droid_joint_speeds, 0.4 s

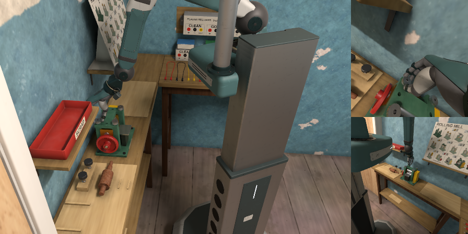R joints -71 60 104 -22 11, 227 539 168, -10 6 -99, 47 88 1, 14, tips 9 32 123, 25 60 125, 6 61 125. Torso joints 936. Base. Camera -797 646 890, 75 -33 -58, -38 -92 2

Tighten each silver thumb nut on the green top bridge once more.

[0.04, 0.05, 0.11, -0.32, 0.83, 1.00, 0.010, 0.000, -0.002, -0.003, -0.001, 0.000, 0.000, 0.000, 0.000, 0.000, 0.000, 0.000, 0.000]
